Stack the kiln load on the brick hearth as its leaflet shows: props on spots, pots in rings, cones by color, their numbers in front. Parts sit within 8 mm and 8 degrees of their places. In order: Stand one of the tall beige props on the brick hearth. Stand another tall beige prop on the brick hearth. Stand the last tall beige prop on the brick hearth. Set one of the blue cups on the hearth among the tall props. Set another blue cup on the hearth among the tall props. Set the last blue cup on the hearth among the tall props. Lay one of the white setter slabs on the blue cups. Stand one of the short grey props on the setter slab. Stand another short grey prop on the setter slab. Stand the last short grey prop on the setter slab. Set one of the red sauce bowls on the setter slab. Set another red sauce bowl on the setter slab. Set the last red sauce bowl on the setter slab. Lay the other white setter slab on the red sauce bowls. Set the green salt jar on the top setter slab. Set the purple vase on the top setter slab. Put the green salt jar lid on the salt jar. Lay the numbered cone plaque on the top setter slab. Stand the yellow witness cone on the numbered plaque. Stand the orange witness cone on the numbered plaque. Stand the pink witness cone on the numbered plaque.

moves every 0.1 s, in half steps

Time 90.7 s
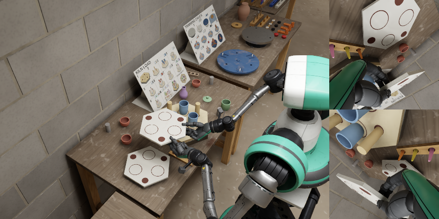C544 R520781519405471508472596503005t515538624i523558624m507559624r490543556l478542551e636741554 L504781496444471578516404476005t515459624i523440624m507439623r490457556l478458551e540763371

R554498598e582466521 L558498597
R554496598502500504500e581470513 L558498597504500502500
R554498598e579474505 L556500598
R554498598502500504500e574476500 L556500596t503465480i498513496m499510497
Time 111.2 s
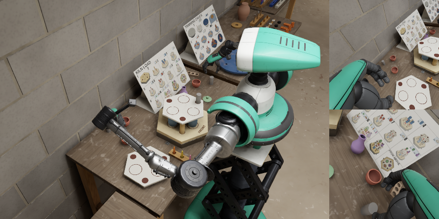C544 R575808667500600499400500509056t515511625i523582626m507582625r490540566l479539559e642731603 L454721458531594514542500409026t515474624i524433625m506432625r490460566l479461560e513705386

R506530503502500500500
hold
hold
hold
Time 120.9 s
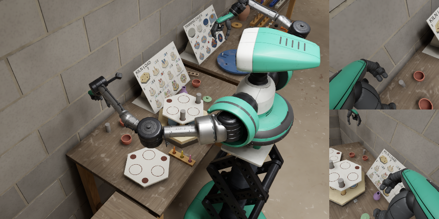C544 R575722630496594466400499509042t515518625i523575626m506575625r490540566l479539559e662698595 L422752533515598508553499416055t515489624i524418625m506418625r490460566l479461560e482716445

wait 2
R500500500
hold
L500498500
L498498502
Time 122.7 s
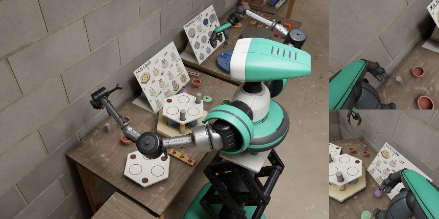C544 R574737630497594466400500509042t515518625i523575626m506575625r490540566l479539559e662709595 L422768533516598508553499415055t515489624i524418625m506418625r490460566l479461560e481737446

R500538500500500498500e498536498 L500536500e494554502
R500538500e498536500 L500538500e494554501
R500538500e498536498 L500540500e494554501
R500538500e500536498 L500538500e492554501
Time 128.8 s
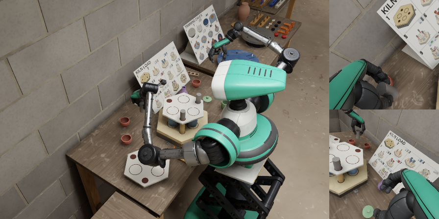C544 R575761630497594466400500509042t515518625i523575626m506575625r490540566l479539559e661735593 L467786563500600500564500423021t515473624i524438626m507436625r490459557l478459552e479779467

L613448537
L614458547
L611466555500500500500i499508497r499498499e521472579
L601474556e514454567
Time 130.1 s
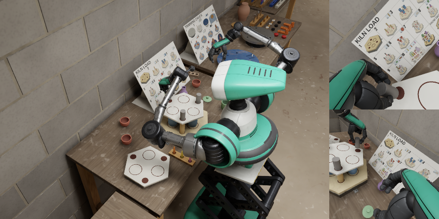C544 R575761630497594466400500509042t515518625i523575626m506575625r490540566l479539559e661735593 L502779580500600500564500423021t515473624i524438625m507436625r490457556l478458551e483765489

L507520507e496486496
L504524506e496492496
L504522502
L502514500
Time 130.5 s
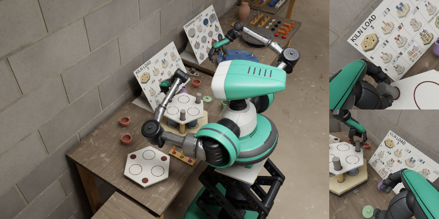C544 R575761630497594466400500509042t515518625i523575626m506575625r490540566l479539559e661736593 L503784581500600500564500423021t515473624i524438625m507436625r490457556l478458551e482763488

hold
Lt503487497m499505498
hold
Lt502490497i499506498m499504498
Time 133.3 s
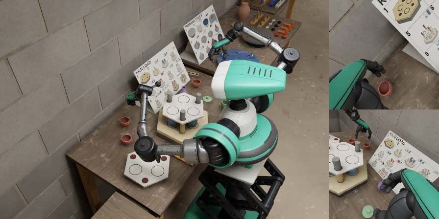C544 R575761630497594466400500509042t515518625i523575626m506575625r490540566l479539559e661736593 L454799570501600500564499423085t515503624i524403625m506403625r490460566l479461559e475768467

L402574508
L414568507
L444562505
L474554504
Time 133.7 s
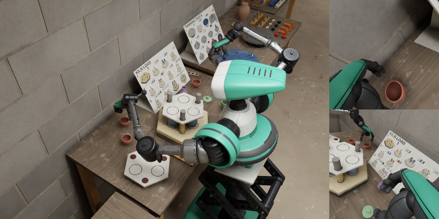C544 R574761630497594466400500509042t515518625i523575626m506575625r490540566l479539559e661735593 L436813571501600499564499423085t515503624i524403625m506403625r490460566l479461559e477772471

L494532502
hold
L500498500500500500500
hold
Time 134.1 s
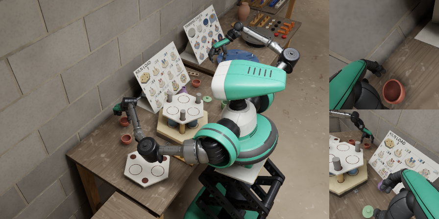C544 R575761630497594466400500509042t515518625i523575626m506575625r490540566l479539559e661735593 L436818571500600500564500423085t515503624i524403625m506403625r490460566l479461559e478774471

hold
L500512502t500497500i500502500m500502500
L500524502t500494500i500505500m500505500
L500532502
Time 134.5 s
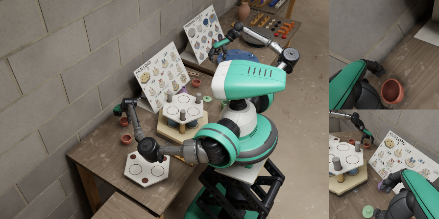C544 R575761630497594466400500509042t515518625i523575626m506575625r490540566l479539559e661736593 L435820572501600500564499423080t515501624i524405626m506405625r490460566l479461559e478774472

L500530502t500495500i500504500m500505500
L502528500t500495500i500505500m500505500
L500524500t500495500m500505500
L500514500t500495500i500505500m500505500
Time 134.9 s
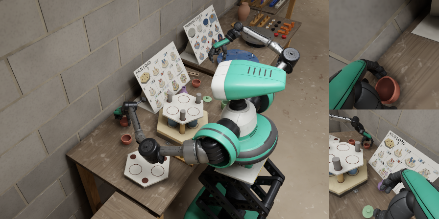C544 R575761630497594466400500509042t515518625i523575626m506575625r490540566l479539559e661736593 L435826572501600500564499423068t515494624i524411625m506412625r490460566l479461559e479777473

Lt500495500i500505500m500505500
Lt500495500i500505500m500505500
L500500498t500495500i500505500m500505500
Lt500496500i500505500m500505500
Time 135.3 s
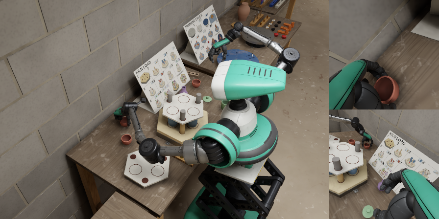C544 R575761630497594466400500509042t515518625i523575626m506575625r490540566l479539559e661736593 L435827572501600500564499423057t515489624i524417625m506417626r490460566l479461559e479777473

Lt500496500i500505500m500505500
Lt500496500i500505500m500505500
Lt500497500i500501500m500501500
Lt500491500i500503500m500503499r500499498l500499499
Lt501486498i499505499m500505498r500500497l501500497
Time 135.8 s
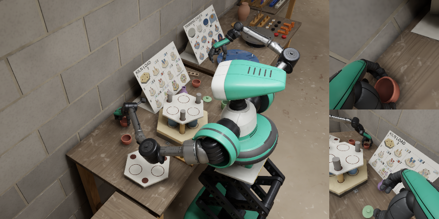C544 R575761630497594466400500509042t515518625i523575626m506575625r490540566l479539559e661736593 L435827572501600500564499423052t515487625i524420626m506420626r490460565l478461559e479777472

Lt501485498i499506499m500506498
Lt501485498i499508499m500508498r500500497l501499497
L500496500m500509498r500500497l501499497
L502478500
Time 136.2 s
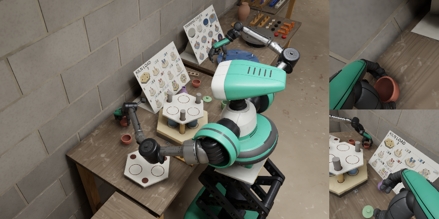C544 R575761630497594466400500509042t515518625i523575626m506575625r490540566l479539559e661736593 L435827572501600500564499423050t515486624i524420625m506421625r490460561l479460555e479777472

L502454500r500500497l500500498e492478495
L510424497e487466491
L524404496t500485498m500508499r500499497l500500498e485464487
L547396492e485466485
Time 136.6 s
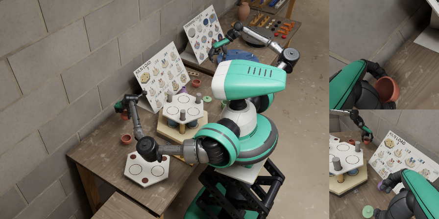C544 R575761630497594466400500509042t515518625i523575626m506575625r490540566l479539559e661735593 L439810571500600500564500423050t515486624i524420625m506421625r490460558l479460553e477771470

L567400488
L585408487r500499498l500499499
L599424484
L605432481
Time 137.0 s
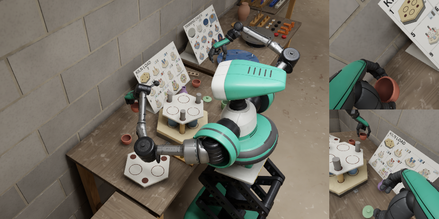C544 R575761630497594466400500509042t515518625i523575626m506575625r490540566l479539559e661735593 L457792568500600500564500423050t515486624i524420625m506421626r490458557l478459551e475767466

L609440481e496480496
L615448480r499498499l500499499e496480504
L619458480e499484514
L623468482e502492522
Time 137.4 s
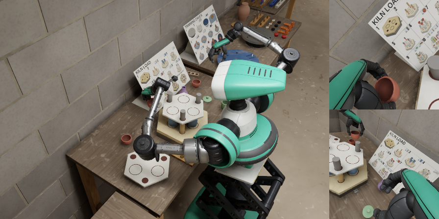C544 R575761630497594466400500509042t515518625i523575626m506575625r490540566l479539559e661736593 L481782564500600500564500423050t515486624i524420625m506421626r490457556l478458551e474763466

L621476482e506492530
L615484480e507494534
L599490484
L567508488
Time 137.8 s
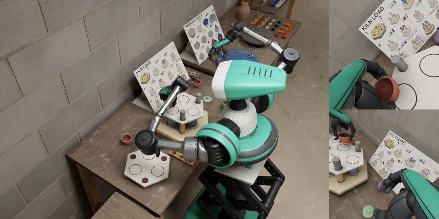C544 R575761630497594466400500509042t515518625i523575626m506575625r490540566l479539559e661736593 L504779560500600500564500423050t515486624i524420625m506421626r490457556l478458550e475762472

L536520495
L514518497
L506506499
L502500500
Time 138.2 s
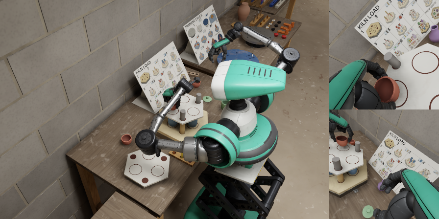C544 R575761630497594466400500509042t515518625i523575626m506575625r490540566l479539559e661736593 L507782560501600500564499423050t515486624i524420625m506421626r490457556l478458550e476764474

hold
L500502500
L502510500
L502520500
L502524500
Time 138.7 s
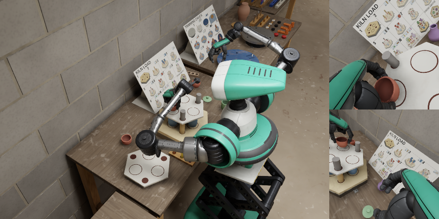C544 R575761630497594466400500509042t515518625i523575626m506575625r490540566l479539559e661736593 L507785560501600499564499423050t515486624i524420625m506421626r490457556l478458550e476765474

L502520502
L502512500
L500504500
hold
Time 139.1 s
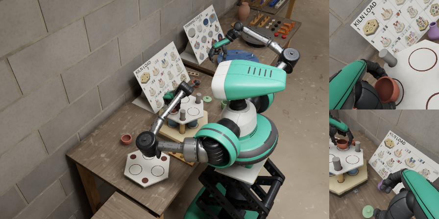C544 R575761630497594466400500509042t515518625i523575626m506575625r490540566l479539559e661735593 L507787560501600500564499423050t515486624i524420625m506421626r490457556l478458550e476766473

hold
Lt500489499i500506500m500506499
L500500500t500496500i500502500m500502500
Lt500501500i500499500m500499500
Lt500501500i500498500
Lt500502500i500498500m500498500
Lt500502500i500497500m500497500
Lt500506500i500495500m500494500r500501501l500501501
Lt500509500i500491500m500491500r500501502l501503503
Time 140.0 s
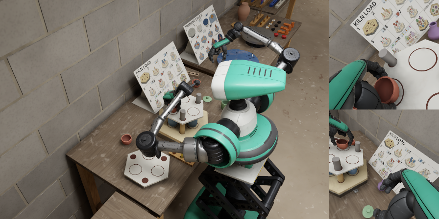C544 R575761630497594466400500509042t515518625i523575626m506575625r490540566l479539559e661736593 L507787560501600499564499423061t515491625i524415626m506415626r490457556l478459551e476766473

Li500493500r500502506l500501504
Lt500504500r500501504l501502504
L500494500t500502500i500498500m500498500r500502507l501501505
L500478500t500507500i500493500m500493500r500501505l501501504
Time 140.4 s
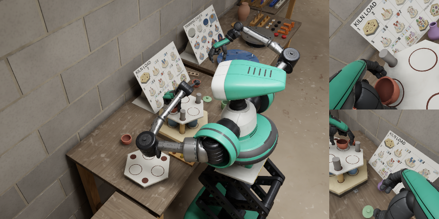C544 R575761630497594466400500509042t515518625i523575626m506575625r490540566l479539559e661736593 L507787560501600499564499423072t515497625i524409626m506410626r490459561l478461556e476766473

L496460500i500494500l500500503
L484446501t500505500r500500502l500500502
L468444499500502502500
L449468492500504500500
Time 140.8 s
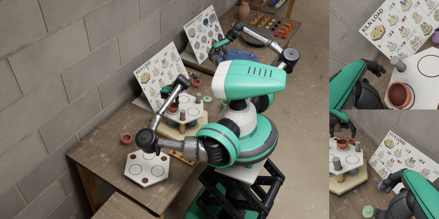C544 R575761630497594466400500509042t515518625i523575626m506575625r490540566l479539559e661735593 L502776560500600500563500423085t515504625i524404626m506403626r490460566l478461559e476762474

L432500484500506500500e485500443
L413532471500510500500
L400552462500512500500
L396564457500514500500
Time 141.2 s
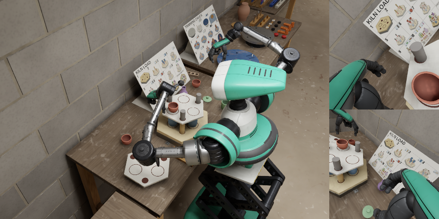C544 R575761630497594466400500509042t515518625i523575626m506575625r490540566l479539559e661735593 L483784554501600499557499418085t515504625i524404626m506403626r490460566l478461559e473764459

L396566457502514500500
L398568456502514500500
L398570456500514500500
L400572456500514500500
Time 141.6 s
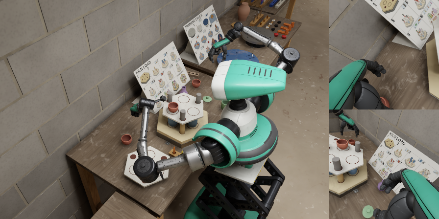C544 R575761630497594466400500509042t515518625i523575626m506575625r490540566l479539559e661735593 L462798545501600499548499412085t515504625i524404626m506403626r490460566l478461559e475770442

L400570458500512500500
L406566460500510500500e509506465
L419562465500508502500e508504477
L448556476
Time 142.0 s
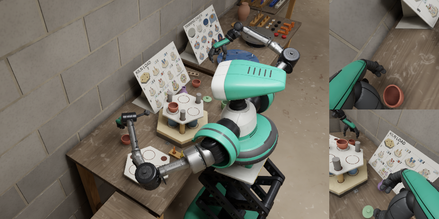C544 R574761630497594466400500509042t515518625i523575626m506575625r490540566l479539559e661735593 L443812537501600499542499409085t515504625i524404626m506403626r490460566l478461559e477772435

L477548490
L496530496
L500510500
L500500500
hold
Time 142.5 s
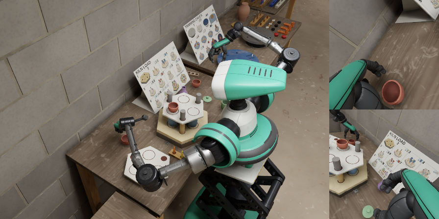C544 R575761630497594466400500509042t515518625i523575626m506575625r490540566l479539559e661735593 L441818536500600500542500409085t515504625i524404626m506403626r490460566l478461559e478774434

L500502500t500497500i500503500m500503500
L498512500t500496500i500504500m500504500
L498524500t500496500i500504500m500504500
L498530500t500496500i500504500m500504500
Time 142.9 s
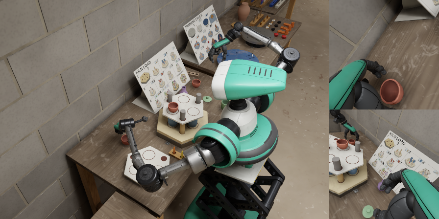C544 R575761630497594466400500509042t515518625i523575626m506575625r490540566l479539559e661735593 L441821536500600499542499409077t515499625i524408626m506407626r490460566l478461559e479775434

L500530500t500496500i500504500m500505500
L500526500t500496500i500504500
L500522500t500496500i500504500m500505500
L500514500t500496500i500504500m500505500
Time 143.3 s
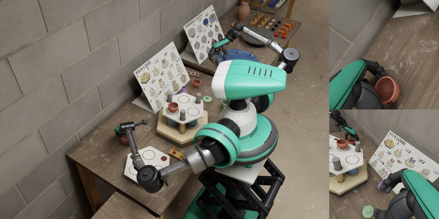C544 R575761630497594466400500509042t515518625i523575626m506575625r490540566l479539559e661735593 L441827536500600500542499409067t515495625i524413626m506412626r490460566l478461559e479777434

Li500504500m500505500
Lt500496500i500505500m500505500
Li500505500m500505500
Lt500496500i500505500m500505500
